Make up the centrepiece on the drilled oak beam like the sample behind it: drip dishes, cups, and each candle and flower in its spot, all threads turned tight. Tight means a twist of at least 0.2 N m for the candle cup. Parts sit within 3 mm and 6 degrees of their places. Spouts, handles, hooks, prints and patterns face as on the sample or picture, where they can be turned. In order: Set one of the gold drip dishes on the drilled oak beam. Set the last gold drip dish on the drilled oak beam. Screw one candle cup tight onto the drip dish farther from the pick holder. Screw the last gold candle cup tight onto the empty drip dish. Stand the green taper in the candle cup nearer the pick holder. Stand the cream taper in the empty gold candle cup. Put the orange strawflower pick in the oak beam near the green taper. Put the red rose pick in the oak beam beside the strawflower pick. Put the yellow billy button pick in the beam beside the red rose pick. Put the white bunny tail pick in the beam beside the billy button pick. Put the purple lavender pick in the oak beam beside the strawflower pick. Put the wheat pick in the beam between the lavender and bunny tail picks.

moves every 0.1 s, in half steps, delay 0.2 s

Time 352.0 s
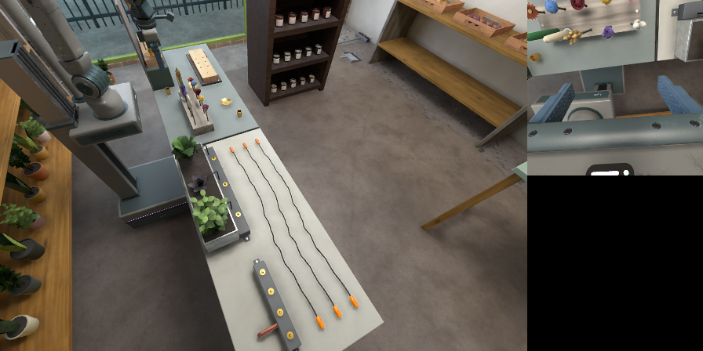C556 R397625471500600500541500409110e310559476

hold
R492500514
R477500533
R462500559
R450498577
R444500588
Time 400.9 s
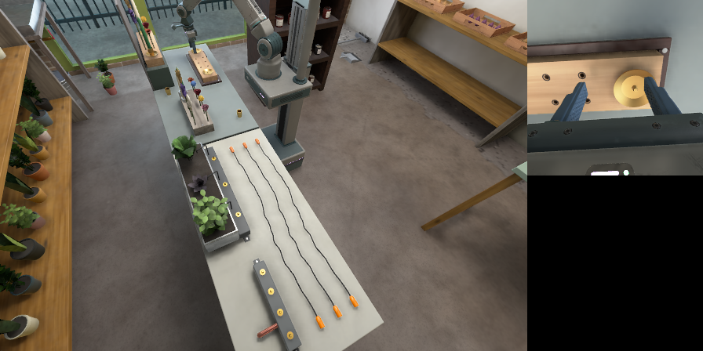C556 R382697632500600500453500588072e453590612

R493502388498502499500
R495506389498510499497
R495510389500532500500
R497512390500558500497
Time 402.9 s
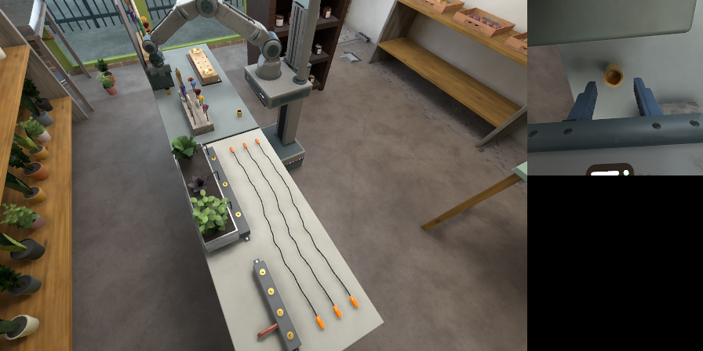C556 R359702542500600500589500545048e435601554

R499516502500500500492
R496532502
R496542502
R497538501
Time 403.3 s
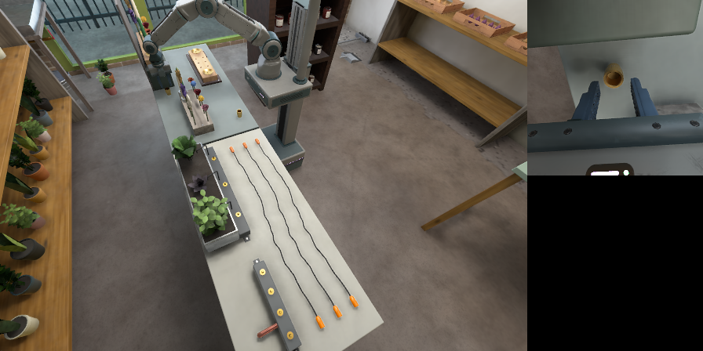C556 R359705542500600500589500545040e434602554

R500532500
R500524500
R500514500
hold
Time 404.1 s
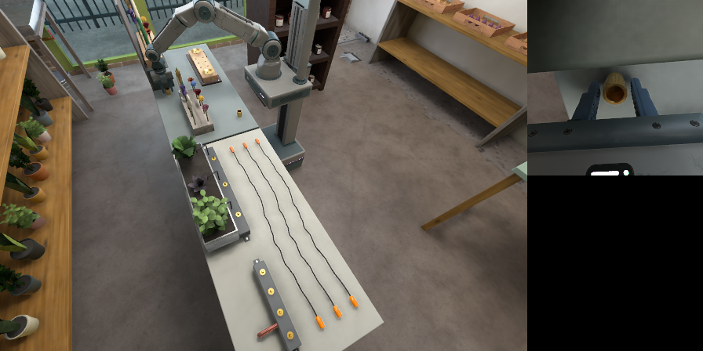C556 R359713542500600500589500545034e432606553

hold
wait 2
R502474501500490500500
R505446503500476500500
R518422513498452499500
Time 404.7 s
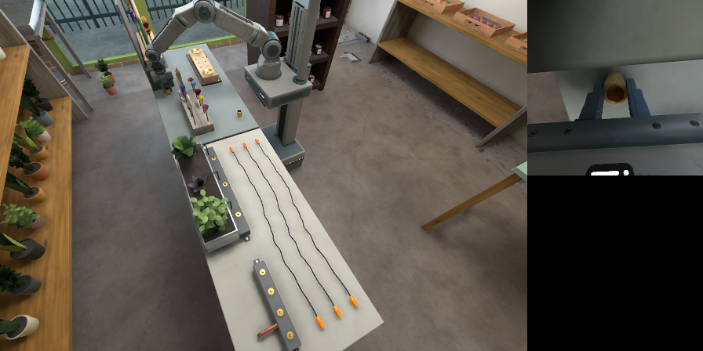C556 R359710542500600500587500549028e432606553

R533420527498430499500
R547430545498416499500
R557448563501414498500
R556466577501414498500e541448572
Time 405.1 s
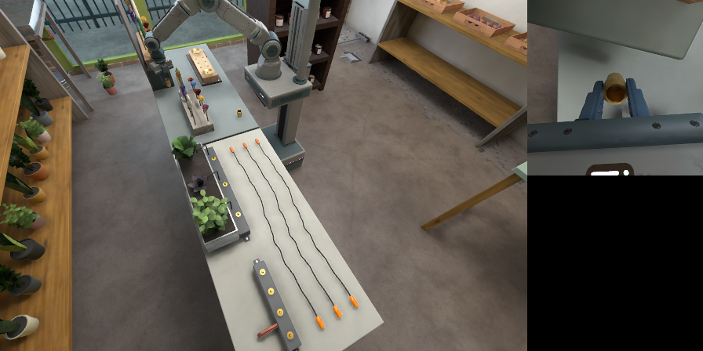C556 R365696547500600499560501580028e440593561

R547480587501414498500
R536492595499414497500
R527498598498414499500
R518504600500414500500
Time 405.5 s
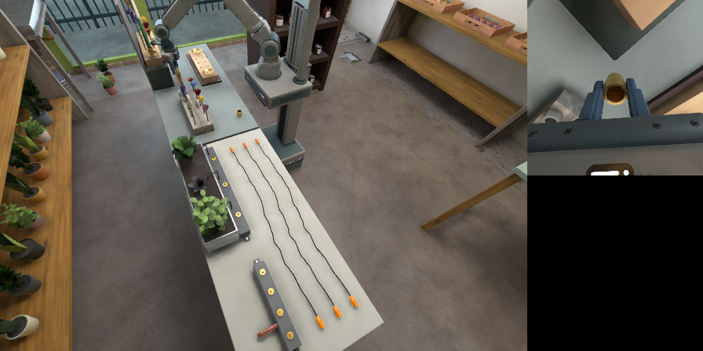C556 R375691567500600500495500600028e447584575

R512506603500414500500
R506508602501414498500
R503508603501414498500
R501510602500414500500
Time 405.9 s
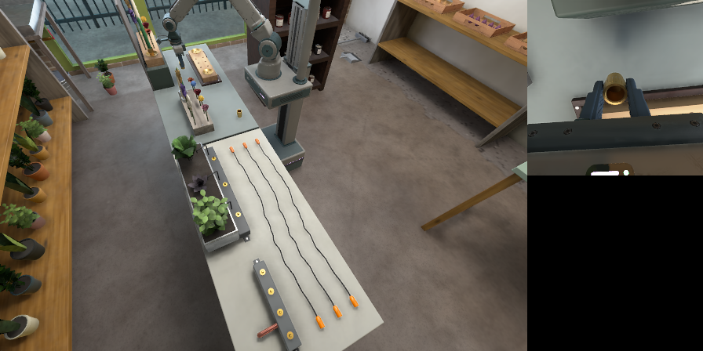C556 R378693588500600500439500579028e450584590

R503510603500414500500
R503508603500414500500
R506506602500412500500
R507504603500412500500
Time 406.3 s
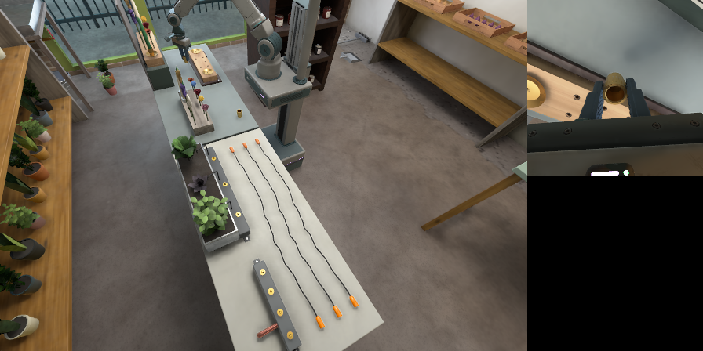C556 R379694609500600500405500530028e452587605

R510504602500414500500
R511500601500414500500e526530577
R514500600500414500500e527532575
R516502597500418500500
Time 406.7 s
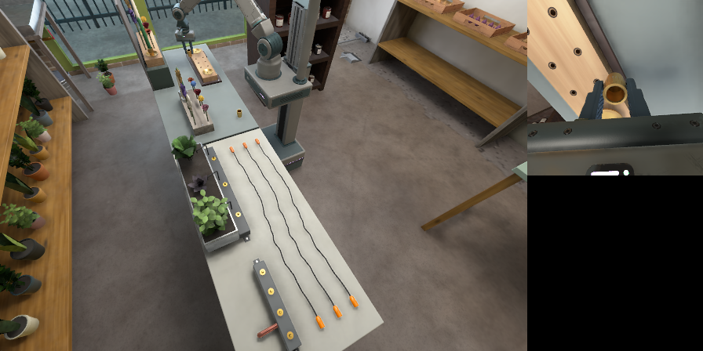C556 R380695627500600500403500477028e456593620

R516504585500428500500
R512506561500446500500
R507506539500464500500
R500504519500482500500
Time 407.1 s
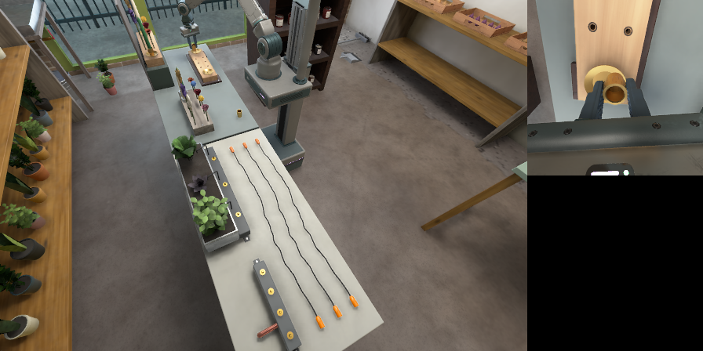C556 R384696645500600500426500433028e461598631

hold
hold
hold
hold
R501498498500498500500
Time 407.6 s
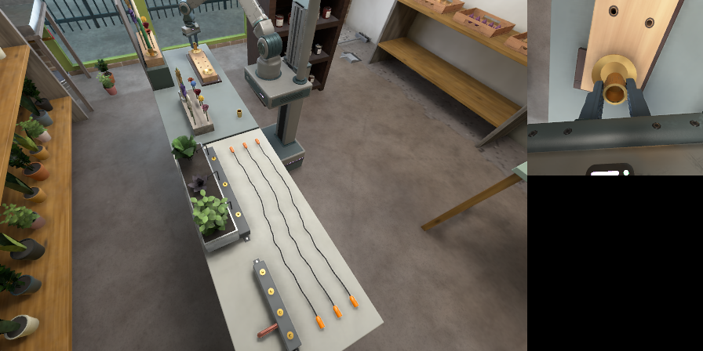C556 R384696647500600500431500427028e462600633

R501502498
R502508501
R503512502
R502512501
R501512498
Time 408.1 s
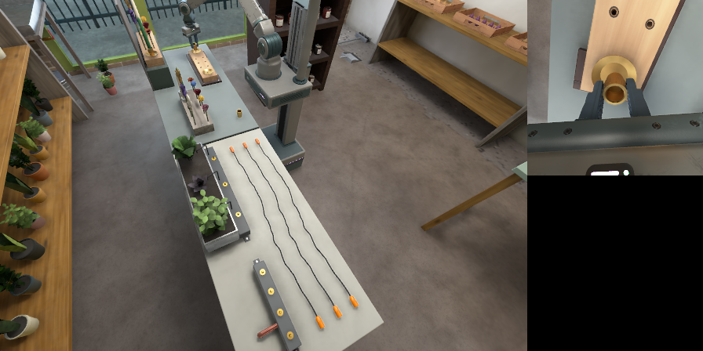C556 R384698647500600500432500427028e461600633

R501512498
R500510500
hold
hold
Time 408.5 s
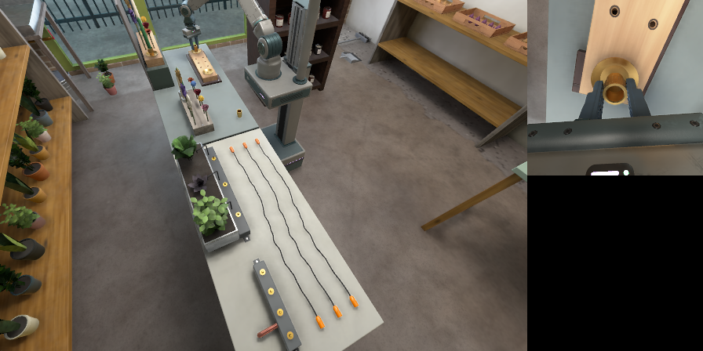C556 R384700647500600500432500427028e461601634

R500506500500550500500
R500504500501600498500
R502504501501626498500
R502504501503628499500
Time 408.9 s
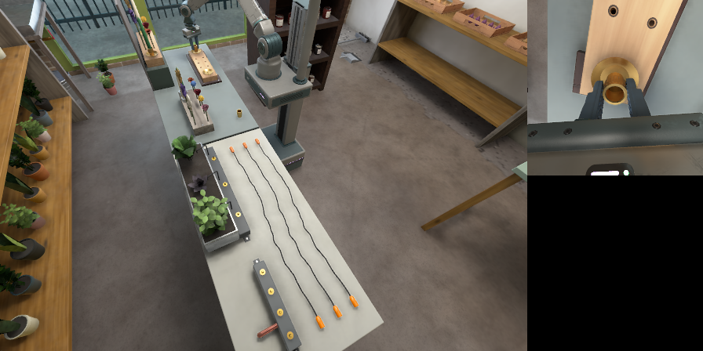C556 R384700647500600500418500443028e459599631

R502504501503628499500
R502504501501628498500
R502504501501628498500e481490470
R502504501503630499500
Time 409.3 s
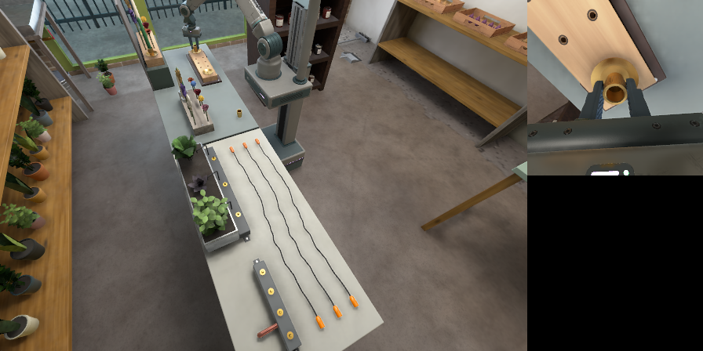C556 R384700647500600499408500538028e456596624

R502502501501630498500
R502502501501628498500
R502502501501628498500
R501502503501628498500
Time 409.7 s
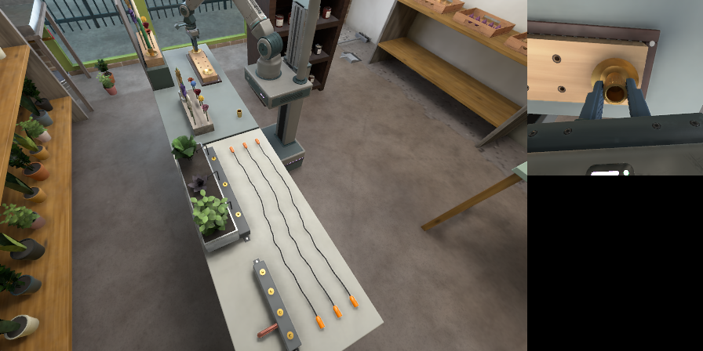C556 R384700647499600499473501596028e452594617

R501502503501628498500
R502500504501628498500
R502500504501628498500e482502468
R502500504501626498500
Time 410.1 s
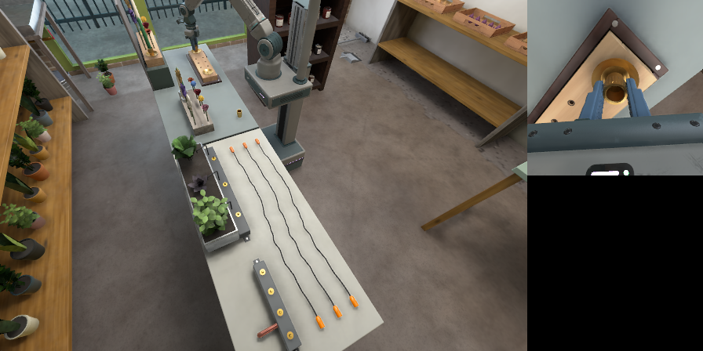C556 R384700647499600499549501587028e448593609

R502500501501626498500
R502500501501628498500
R502498501501628498500
R502498501501626498500
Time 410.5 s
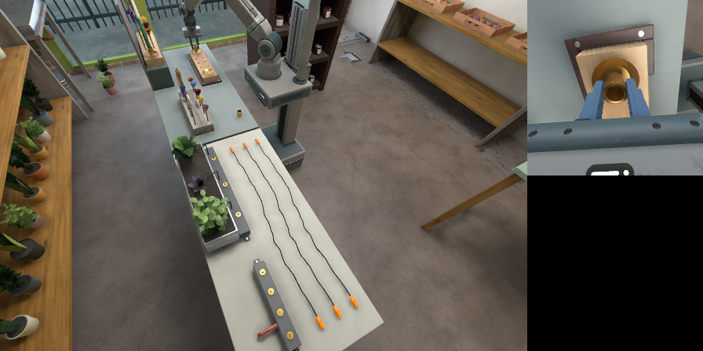C556 R384700647499600500599501516028e444594602

R502498501501626498500
R502498501501626498500
R501498503501626498500e481512470
R501496503503626499500
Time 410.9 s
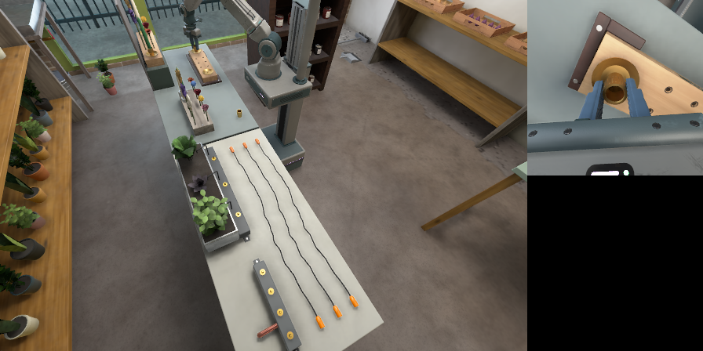C556 R384700647500600500566500425028e439596595

R501496503503628499500
R502496501503620499500
R502496501503576499500
R502496501503530499500
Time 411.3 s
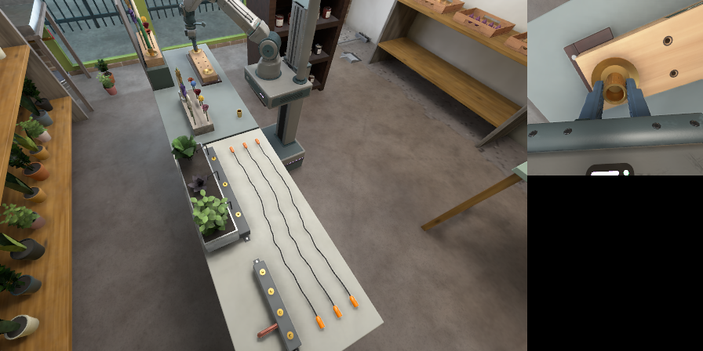C556 R384700647500600499484499401028e435599589

hold
hold
R500498500501500498510
R500498500501492498500
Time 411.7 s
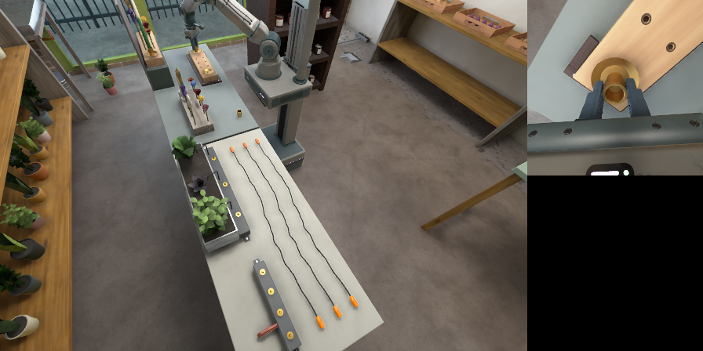C556 R384701647500600499471499404028e435600588

R500500500501450498500
R501502498500404500500
R500500500500380500500
R501500498500374500500
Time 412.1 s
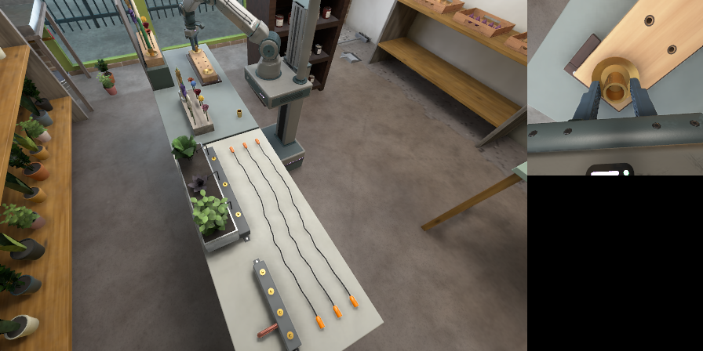C556 R384700647500600500503500400038e436599590

R499500497498372499500
R501500498498374499500
R501500503498374499500
R500500500500374500500
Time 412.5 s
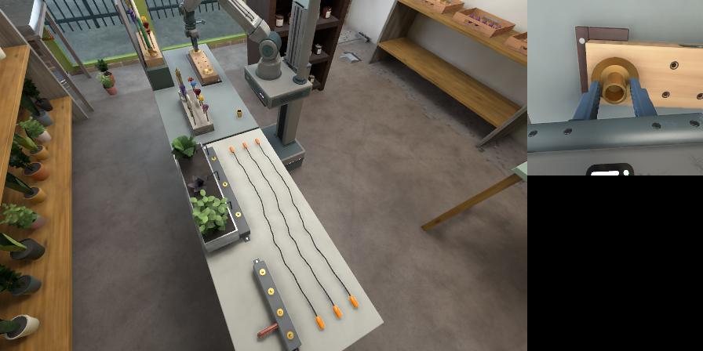C556 R384700647500600500580500440038e440596597

R500500500500374500500
R501500498498374499500e524494541
R500500500498374499500
R500500500498374499500
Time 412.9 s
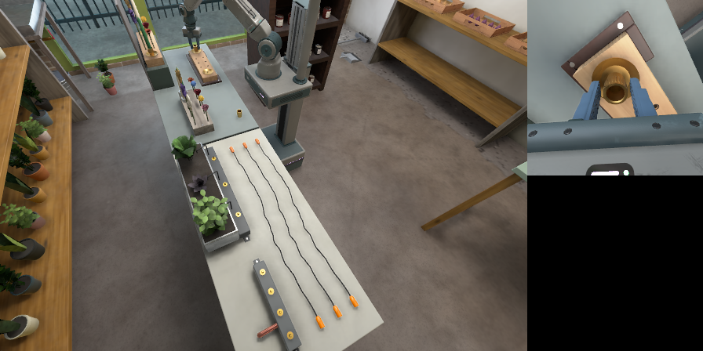C556 R384700647500600500599500514038e445594604

R501500498500374500500
R501500498500374500500
R500500500498374499500
R500500500498374499500
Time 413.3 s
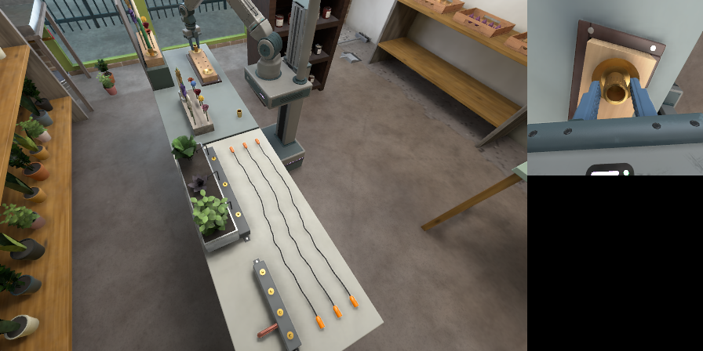C556 R384700647500600500542500591038e449593611

R500500500498374499500
R501498498500374500500
R500500500500374500500
R500500500500374500500e520510540
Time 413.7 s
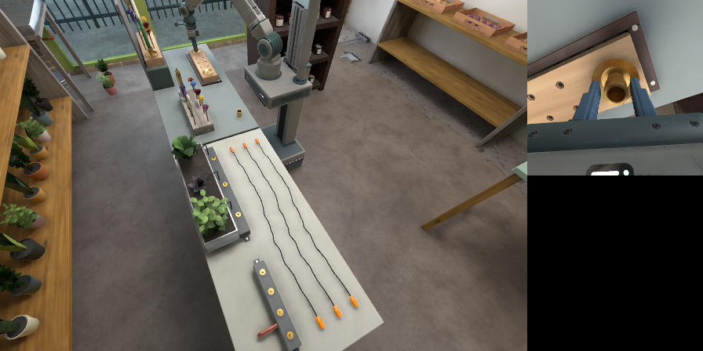C556 R384700647500600500455500589038e453594618

R500500500498374499500
R500500500498374499500
R501500498500374500500
R501500498500374500500
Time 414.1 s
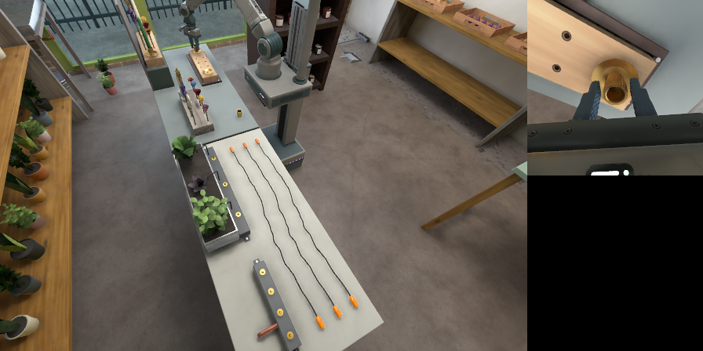C556 R384700647500600500402500521038e457597626

R501500498498374499500
R497500501498382499500
R500500500499424502500
R500500500499468502485
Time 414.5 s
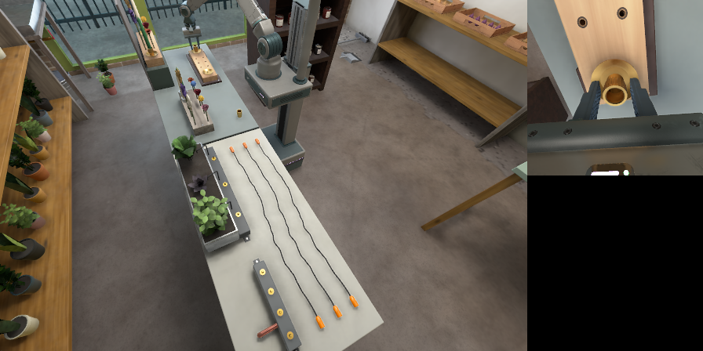C556 R385700647501600500416501446038e460600632

hold
hold
hold
R498500499500510500500
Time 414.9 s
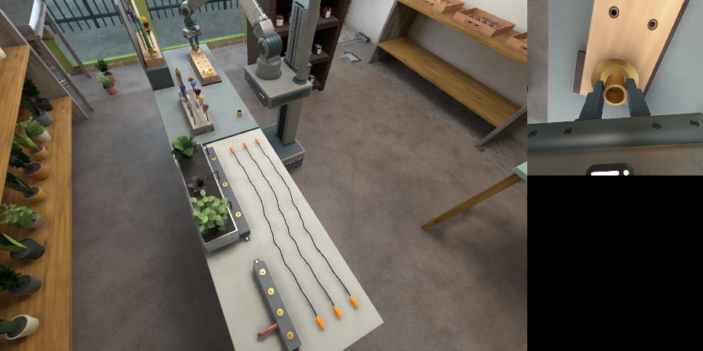C556 R385700647500600500431500428028e461600633

R500500500500550500500
R500500500500596500500e487488478
R500500500501622498500
R500500500500626500500
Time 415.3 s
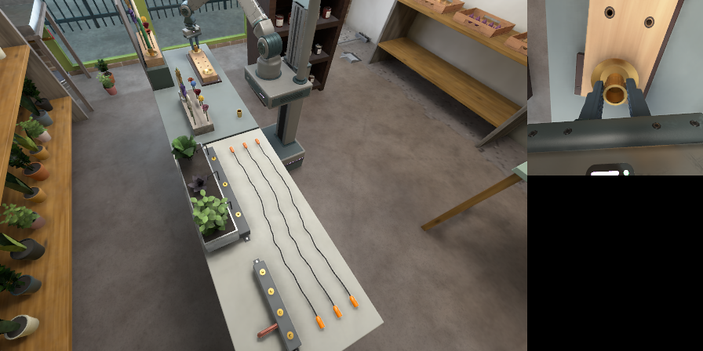C556 R385700647500600500416500445028e460599631

R500500500500626500500
R502500501501626498500
R502500501501626498500
R502500501503626499500
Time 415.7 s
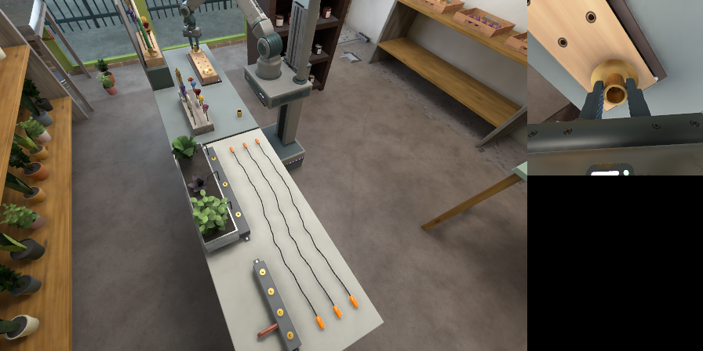C556 R384700647500600499409500541028e456596624

R503500499503626499500e482494468
R503500499501626498500
R503500499501626498500
R503500499501626498500
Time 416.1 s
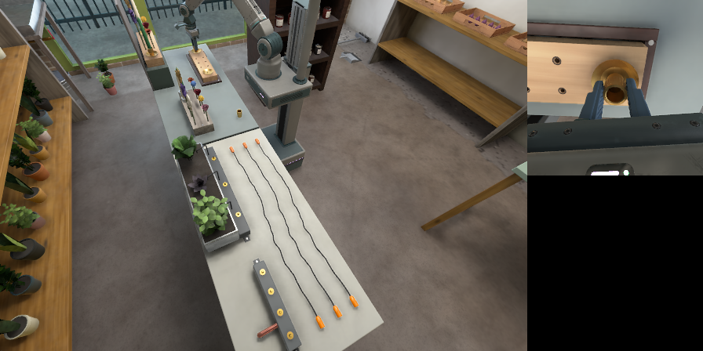C556 R384700647500600499475501597028e452594617

R503502499501626498500
R503502499501626498500
R503502499501626498500
R501502498501626498500
